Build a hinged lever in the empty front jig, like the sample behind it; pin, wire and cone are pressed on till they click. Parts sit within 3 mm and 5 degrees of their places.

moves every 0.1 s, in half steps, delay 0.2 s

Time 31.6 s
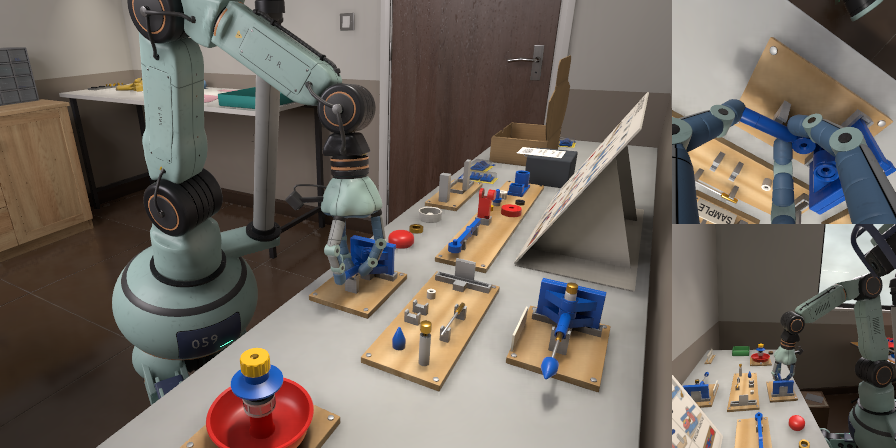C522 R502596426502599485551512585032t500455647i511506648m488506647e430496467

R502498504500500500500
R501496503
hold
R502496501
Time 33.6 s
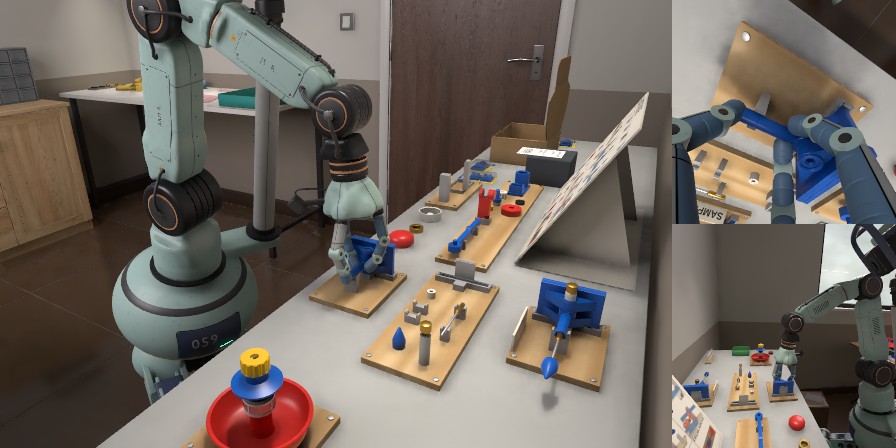C522 R505596430511599496552498585031t500455647i511506648m488506647e429496468

hold
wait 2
Rt500486499i508505500m492505500
Rt500477499i512507500m488507500
Rt500474497i511506499m489506499
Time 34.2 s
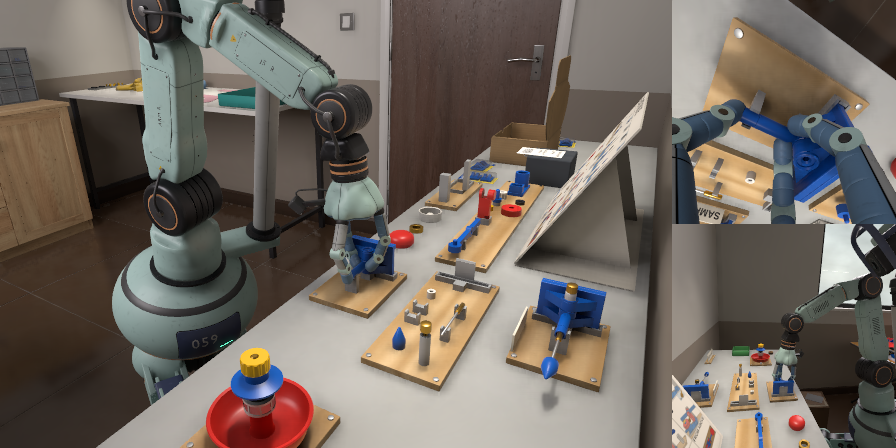C522 R505596431511599497552497585032t500455646i511506648m488506647e429496468

Rt500495500i507504500m493504500
Rt500509501i499500500m501500500
Rt500513502i497499500m504499500
Rt500509501
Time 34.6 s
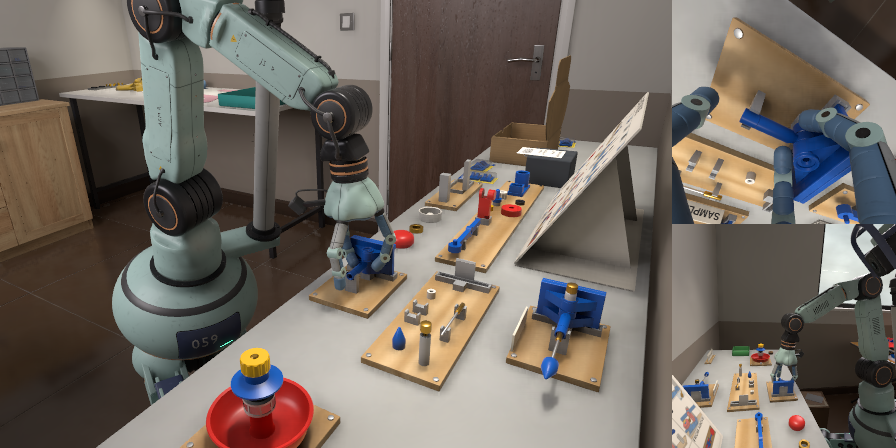C522 R505596431511599497552497585062t500434645i522512647m477512647e429496468

Ri498499499
hold
hold
R498476496t500512500i504502500m496502500
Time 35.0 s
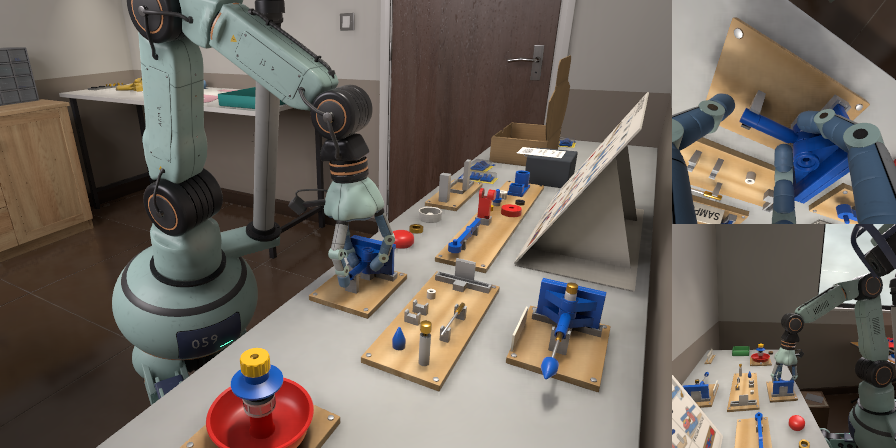C522 R505596431511599497552497585049t500446647i519511647m481511647e429496468

R499456490
R519452479501500503500t500512500
R548460467502500508500t500512500
R576480461505502510500t500512500
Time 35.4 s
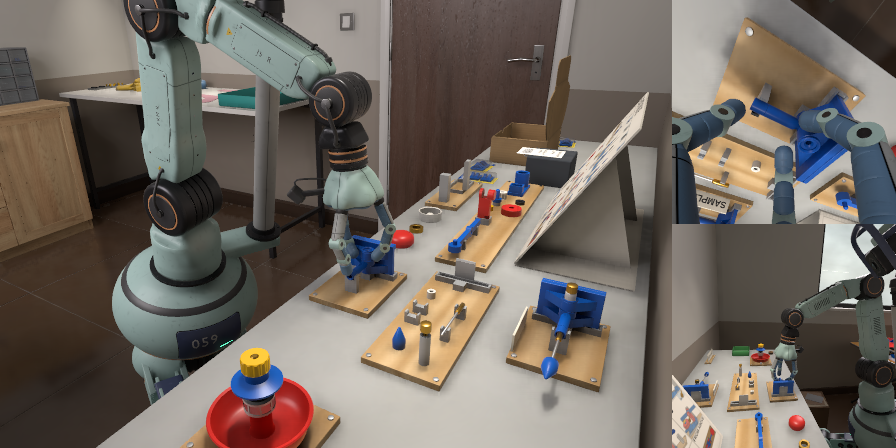C522 R507589428510599497552497585046t500457647i522512647m478512647e429496468

R587502462505502510500t500513500
R587522466503502509500t500502499i498499499m503499499
R575532473503500507500t500504498i493496497m507496497
R554530483501500503500t500503499i498499499m502499499
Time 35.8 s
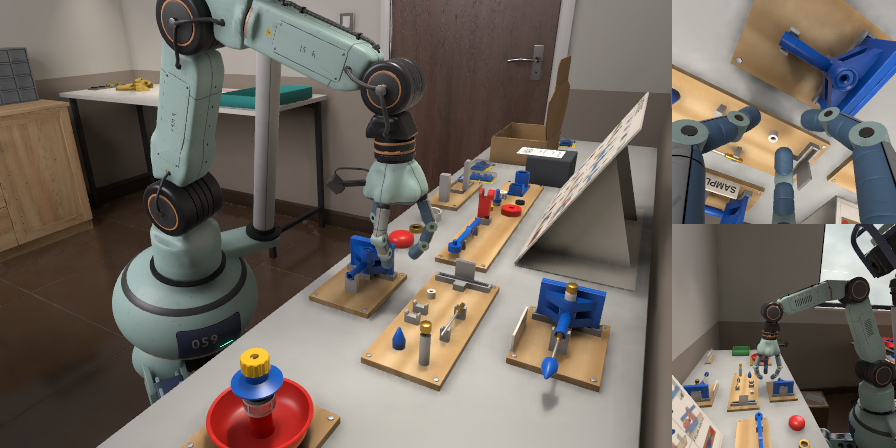C522 R524588420502600500553499585038t500470647i522512647m478513646e448503458

R538526489t500508499i495497498m505497498
R520514494500500500500t500510498i492496497m508495497
Rt500510497i490494496m510494496
Rt500498502i506504503m494504503
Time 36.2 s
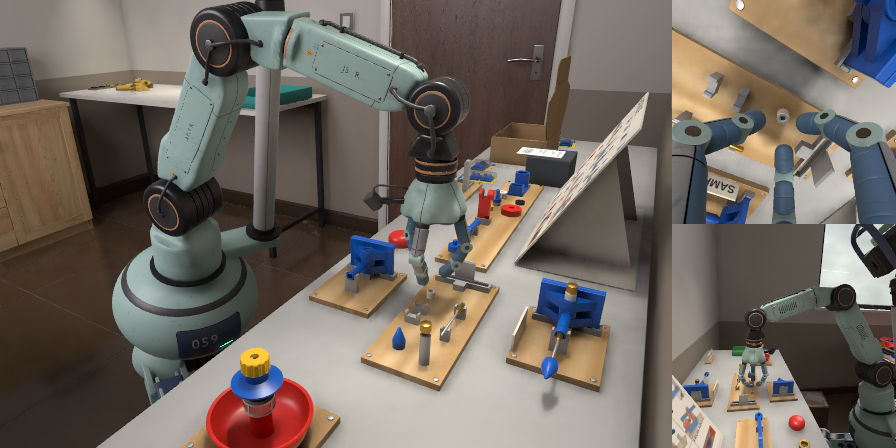C522 R533593418500600501553499585024t500476645i516509644m484509644e457509454

Ri510506504m490506504
R500504500t500495503i507504504m493504504
R500518500t500502499i497498499m503498499
R500534500t500501500i499500500m499500500
